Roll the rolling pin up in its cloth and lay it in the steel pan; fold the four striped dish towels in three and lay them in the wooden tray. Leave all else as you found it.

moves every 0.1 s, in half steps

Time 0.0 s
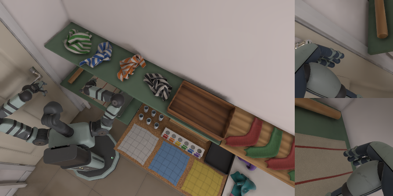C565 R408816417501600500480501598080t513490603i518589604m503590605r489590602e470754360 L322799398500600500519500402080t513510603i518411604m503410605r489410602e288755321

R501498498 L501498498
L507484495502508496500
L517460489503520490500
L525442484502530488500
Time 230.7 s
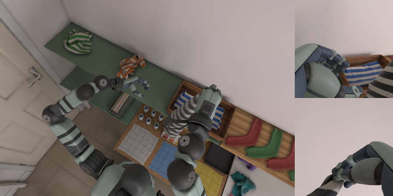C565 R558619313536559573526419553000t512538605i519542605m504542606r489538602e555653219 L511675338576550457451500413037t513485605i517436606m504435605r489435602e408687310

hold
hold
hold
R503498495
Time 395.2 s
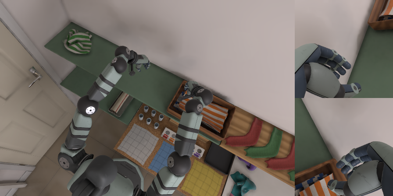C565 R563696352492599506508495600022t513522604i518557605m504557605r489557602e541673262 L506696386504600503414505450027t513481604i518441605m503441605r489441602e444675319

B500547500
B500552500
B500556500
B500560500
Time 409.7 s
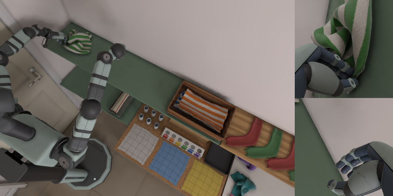C565 R473696405492600506508495600022t513522604i518557605m504557605r489557602e452673314 L362746470492597523409502459005t513471605i518454606m503453606r489450602e314693386

Lt500495500i500507499m500506500r500504500
L499504497t500495500i500506498m500506500r500504500
Lt500494499m500506499r500504500
Lt501491497m501504498r500506500
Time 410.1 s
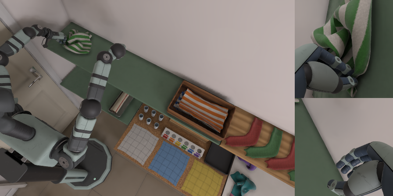C565 R473696405492600506508495600022t513522604i518557605m504557605r489557602e452673314 L362746470492597523409502459000t512470606i518458606m503457607r489454602e314693386

Lt502479492i498512495m501507496r500507500
Lt504469485i497518492m501511494r500506500
Lt505467483i498520490m501512494
hold
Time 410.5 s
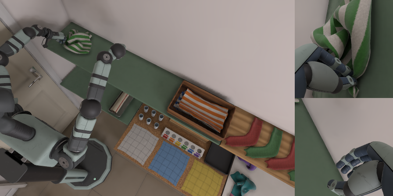C565 R473696405492600506508495600022t513522604i518557605m504557605r489557602e452673314 L362746470492597523409502459000t512468605i518459605m502459606r489461602e314693386

Lt505467483
Lm500511494
L498504495
hold
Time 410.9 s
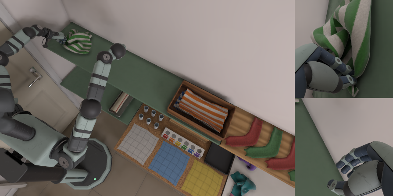C565 R473696405492600506508495600022t513522604i518557605m504557605r489557602e452673314 L362746470492597523409502459000t512468605i518459605m505458606r489462602e314693386

hold
L499504497
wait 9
R495508488501500512500t500497500i500503500m500503500r500504500 L501484494
R490518481501500523500 L505464491499498502500
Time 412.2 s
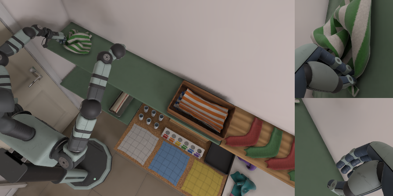C565 R472697404489599506508495600023t513521604i518558605m504558605r489557602e453673313 L361746470492597523409502459000t512468605i519459605m505458606r489462602e315692386

R490520476501500528500 L508450489500496500500
R491520475501498528500 L510446485500494500500
R488520475501498528500 L509448484501494498500
R487522477500498530500 L509450484499494497500
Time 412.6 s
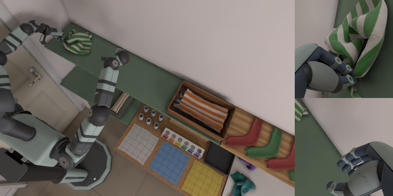C565 R469701400469595506508496600028t513519604i518560605m504560605r489561602e463675306 L363735468491597522410502456000t512468605i519459605m505458606r489462602e316687383

R486522479501500528500 L511454483497494496500
R486522479501500528500 L514456483497492496500
R487522477501498528500 L518456480497492496500
R489522478501498528500 L517456477497492496500
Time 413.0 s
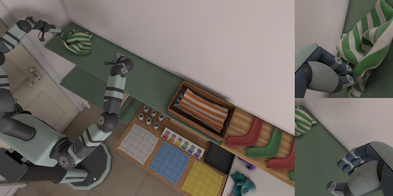C565 R465706397451587506508498600028t513519604i518560605m504560605r489561602e473680300 L366726465493598520413503451000t512468605i519459605m505458606r489462602e318683381

R489522478500498530500 L516456479498492495500
R487522477500500530500 L516456479497492494500
R486522479501500528500 L513456480497492494500
R486522479501498528500 L513456480497492496500
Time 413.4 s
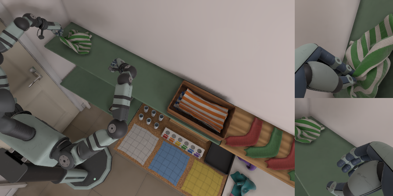C565 R463709393435576506508499600028t513519604i518560605m504560605r489561602e482688295 L369718461495598518415505447000t512468605i519459605m505458606r489462602e319679378

R486522479501498528500 L515456481497492496500
R487520482500500525500 L515460481497492496500
R491512486500500516500 L509474487497494496500
hold
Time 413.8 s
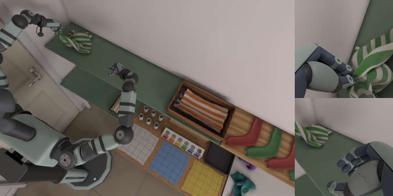C565 R460714389422562506507500600028t513519604i518560605m504560605r489561602e488696291 L372710458497599515419507442000t512468605i519459605m505458606r489462602e322676376

L496500498500500500500
R496500500
hold
hold
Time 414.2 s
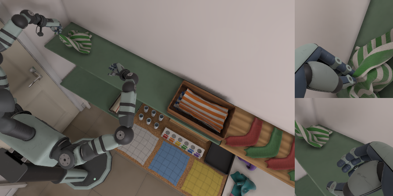C565 R459714390422562506507500600028t513519604i518560605m504560605r489561602e489697291 L372710458497599515419507442000t512468605i519459605m505458606r489462602e322676376

L498498495
L497498496
L496500498
hold
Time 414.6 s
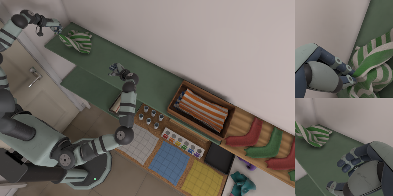C565 R459714389422562506507500600028t513519604i518560605m504560605r489561602e489697291 L372710458497599515419507442000t512468605i519459605m505458606r489462602e322676376

hold
hold
L507488488496498495500
L515476481494496490500
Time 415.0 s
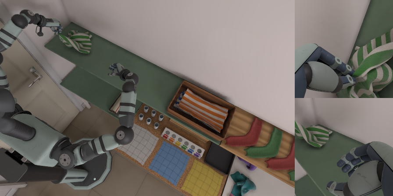C565 R459714390422562506507500600028t513519604i518560605m504560605r489561602e488697291 L372709457498599514420507441000t512468605i519459605m505458606r489462602e322676376

L521470477492494489500
L519470476492494489500
L519470476492496489500
L519472478492496489500
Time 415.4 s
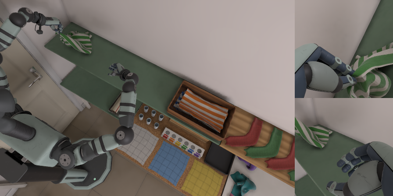C565 R459714389422562506507500600028t513519604i518560605m504560605r489561602e488697291 L377703453506599508422510438000t512468605i519459605m505458606r489462602e323674374

L520472479491496491500
L520472479491494491500
L519472478492494489500
L519472478492496489500
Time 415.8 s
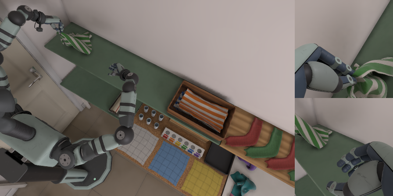C565 R459714389422562506507500600028t513519604i518560605m504560605r489561602e488697291 L381698450512599503425511435000t512468605i519459605m505458606r489462602e325673373

L519472478492496489500
L519472478492496489500
L519472478492494489500
L519472478492494489500e521500502
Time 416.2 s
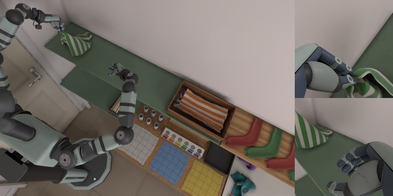C565 R459714389422562506507500600028t513519604i518560605m504560605r489561602e488697291 L386692445521598497429513431000t512468605i519459605m505458607r489462602e327671372

L519474478492496489500e523502503
L519476478490496490500e520500501
L521478477490496490500
L526480477491496488500
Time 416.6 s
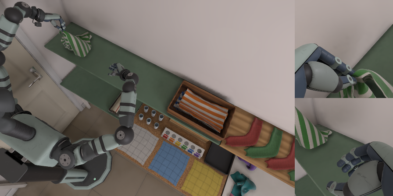C565 R459714389422562506507500600028t513519604i518560605m504560605r489561602e488696291 L391686441528596491432513428000t512468605i519459605m505458607r489462602e329671372

L527486478491498486500
L527490478491498488500
L527492478491498488500
L528492477491498488500
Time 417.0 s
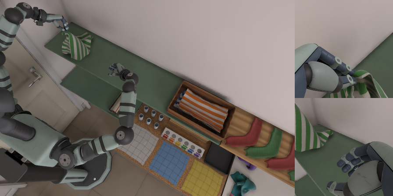C565 R459714389422562506507500600028t513519604i518560605m504560605r489561602e489697291 L397684437535592486434514426000t512467605i519459605m505458607r489462602e329671372

L528490477489498487500
L528488477489498487500
L528490477491498486500
L527490478491498486500
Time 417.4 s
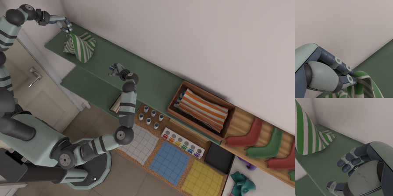C565 R459714389422562506507500600028t513519604i518560605m504560605r489561602e489697291 L404682432544588480437514424000t512467605i518459605m505458607r489462602e328672374

L527490478489498487500
L527490478489498487500
L530490478491498488500
L527492478491498488500
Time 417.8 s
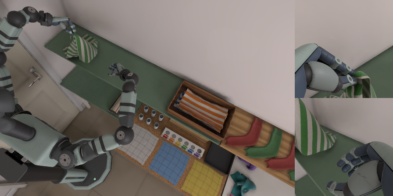C565 R459714389422562506507500600028t513519604i518560605m504560605r489561602e489697291 L411679428553581474440514422000t512467605i518459605m505458607r489462602e328674375

L517494484
hold
hold
hold
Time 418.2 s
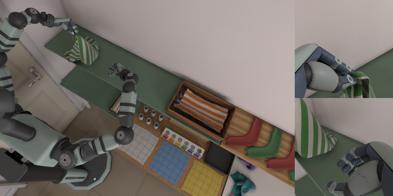C565 R459714389422562506507500600028t513519604i518560605m504560605r489561602e489697291 L414679426556578472440514421000t512467605i518459605m505458607r489462602e328675376

hold
hold
L496500498
hold
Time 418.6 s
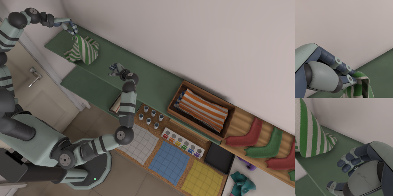C565 R459714389422562506507500600028t513519604i518560605m504560605r489561602e489697291 L414679426556578472440514421000t512467605i518459605m505458607r489462602e328675376

hold
hold
hold
hold
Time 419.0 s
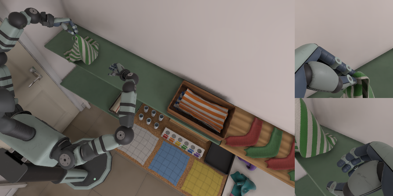C565 R459714389422562506507500600028t513519604i518560605m504560605r489561602e489697291 L414679426556578472440514421000t512467605i518459605m505458607r489462602e328675376

hold
hold
hold
hold
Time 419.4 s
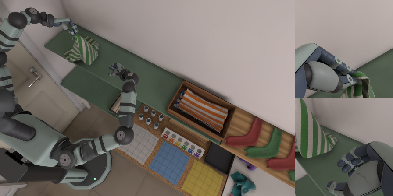C565 R459714389422562506507500600028t513519604i518560605m504560605r489561602e489697291 L414679426556578472440514421000t512467605i518459605m505458607r489462602e328675376

hold
hold
hold
hold
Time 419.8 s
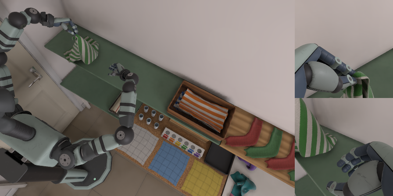C565 R459714389422562506507500600028t513519604i518560605m504560605r489561602e489697291 L414679426556578472440514421000t512467605i518459605m505458607r489462602e328675376

hold
hold
hold
hold
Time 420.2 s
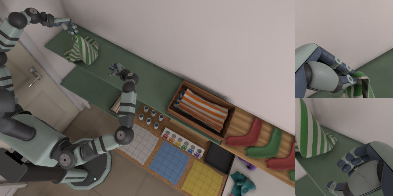C565 R459714389422562506507500600028t513519604i518560605m504560605r489561602e489697291 L414679426555578472440514421000t512467605i518459605m505458607r489462602e328675376

hold
hold
hold
hold
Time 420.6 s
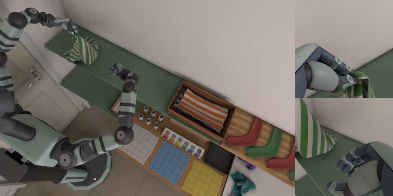C565 R459714389422562506507500600028t513519604i518560605m504560605r489561602e489697291 L414679426555578472440514421000t512467605i518459605m505458607r489462602e328675376

hold
hold
hold
hold
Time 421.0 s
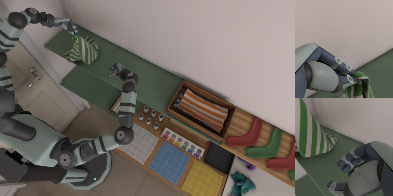C565 R459714389422562506507500600028t513519604i518560605m504560605r489561602e489697291 L414679426555578472440514421000t512467605i518459605m505458607r489462602e328675376

hold
hold
hold
hold
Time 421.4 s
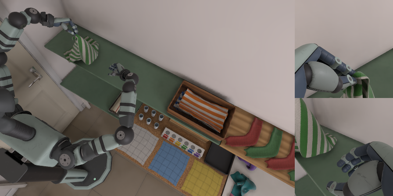C565 R459714389422562506507500600028t513519604i518560605m504560605r489561602e489697291 L414679426555578472440514421000t512467605i518459605m505458607r489462602e328675376

hold
hold
hold
L498498492501490503500
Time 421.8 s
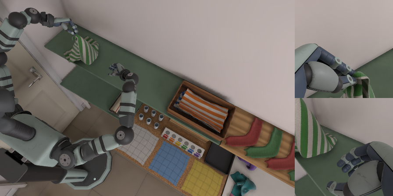C565 R459714389422562506507500600028t513519604i518560605m504560605r489561602e489697291 L414679426555578472440514421000t512467605i518459605m505458607r489462602e328675376

L498498487502480505500
L500498484502474505500
L500498484502474505500
L501498485502474505500
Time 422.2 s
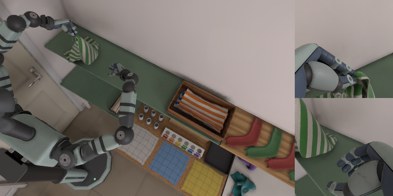C565 R459714389422562506507500600028t513519604i518560605m504560605r489561602e489697291 L414679424556581482454512412000t512467605i519459605m505458607r489462602e326672373

L501498485502474508500
L501498485502474508500
L501498485502474505500
L500498487502474505500
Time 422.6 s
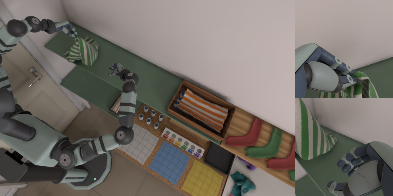C565 R459714389422562506507500600028t513519604i518560605m504560605r489561602e489697291 L414679422555583492468512406000t512467605i519459605m505458607r489462602e328669369

L500500487501474507500
L500498487501474507500
L503498486501474507500
L503498486503474506500
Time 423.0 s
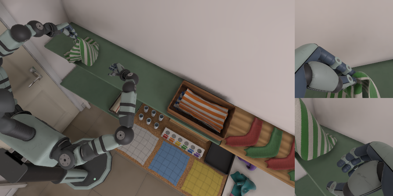C565 R459714389422562506507500600028t513519604i518560605m504560605r489561602e489697291 L415679420551586504489511401000t512467605i519459605m505458607r489462602e334665364

L501498485503476506500e539482466
L500498487501476507500e542480459
L500498487501474507500e548482458
L500498487502474505500e550486459
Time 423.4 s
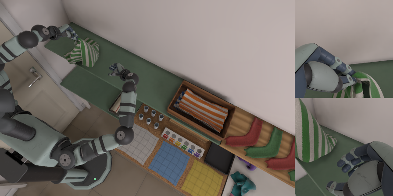C565 R459714389422562506507500600028t513519604i518560605m504560605r489561602e488696291 L416678418545588514506512401000t512467605i518459605m505458607r489462602e342660356

L500500487503474506500e554492459
L500498487503474506500e558498459
L502500488501474507500e563502459
L502498488501474507500e568508457
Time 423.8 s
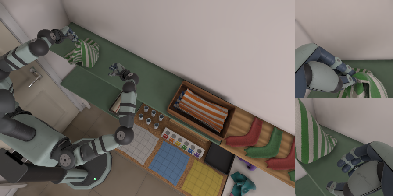C565 R460714389422562506507500600028t513519604i518560605m504560605r489561602e488697291 L417679416537590523524515404000t512467605i518459605m505458607r489462602e353659347

L500498487502474505500e570514463
L499500488502474505500e573524466
L499500488502476505500e572530471
L499498493503486504500e550522484
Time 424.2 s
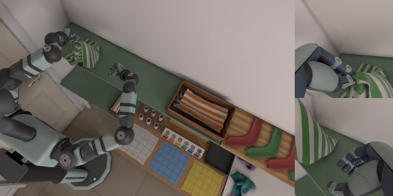C565 R460714389422562506507500600028t513519604i518560605m504560605r489561602e488697291 L417679414529591529539517410000t512467605i518459605m505458607r489462602e367663339

L496500495
hold
hold
hold
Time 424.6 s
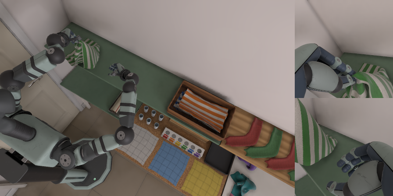C565 R459714389422562506507500600028t513519604i518560605m504560605r489561602e488697291 L417679414527591531543518411000t512467605i518459605m505458607r489462602e368663338

hold
hold
hold
hold
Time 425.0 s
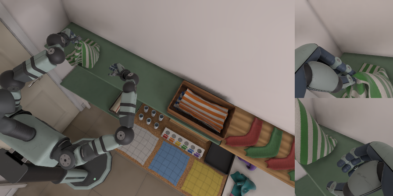C565 R460714389422562506507500600028t513519604i518560605m504560605r489561602e488697291 L418679414527591531543518411000t512467605i518459605m505458607r489462602e368663338

hold
L494498499
hold
L496500498
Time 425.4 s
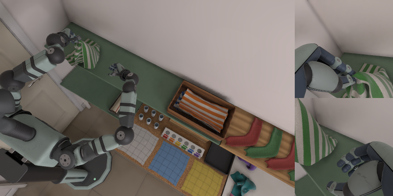C565 R459714389422562506507500600028t513519604i518560605m504560605r489561602e488697291 L417678414527591531543518411000t512467605i518459605m505458607r489462602e368663338

hold
hold
hold
hold
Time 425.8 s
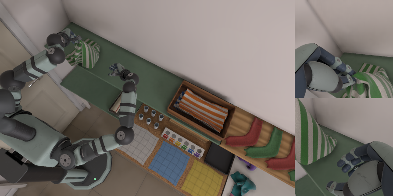C565 R460714389422562506507500600028t513519604i518560605m504560605r489561602e488697291 L418679414527591531543518411000t512467605i518459605m505458607r489462602e368663338

hold
hold
hold
hold
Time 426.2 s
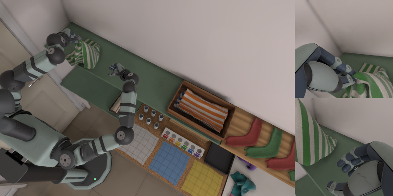C565 R460714389422562506507500600028t513519604i518560605m504560605r489561602e488697291 L417678414527591531543518411000t512467605i518459605m505458607r489462602e368663338

hold
hold
hold
hold
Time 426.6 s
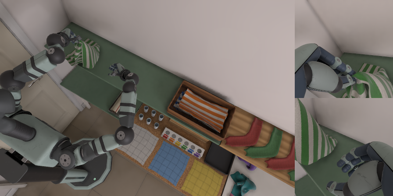C565 R460714389422562506507500600028t513519604i518560605m504560605r489561602e488697291 L417678414527591531543518411000t512467605i518459605m505458607r489462602e368663338

hold
hold
hold
hold
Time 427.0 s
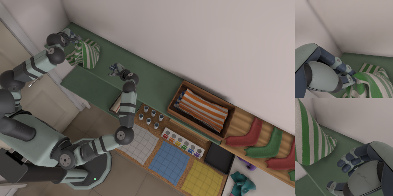C565 R460714389422562506507500600028t513519604i518560605m504560605r489561602e488697291 L417678414527591531543518411000t512467605i518459605m505458607r489462602e368663338

hold
hold
hold
hold
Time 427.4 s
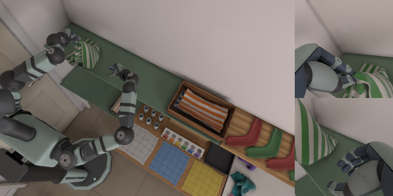C565 R460714389422562506507500600028t513519604i518560605m504560605r489561602e488697291 L417678414527591531543518411000t512467605i518459605m505458607r489462602e368663338

hold
hold
hold
hold
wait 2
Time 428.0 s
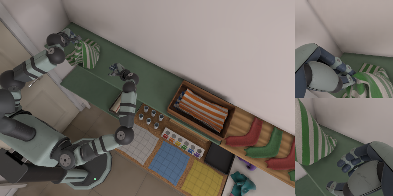C565 R460714389422562506507500600028t513519604i518560605m504560605r489561602e488697291 L417678414527591531543518411000t512467605i518459605m505458607r489462602e368663338

R498500499500504500500 L505500503501504498500
R501502498500510500500 L515502506503510499500
R501502498500514500500 L521504507505514498500
R501502498502514501500 L521504507505516498500
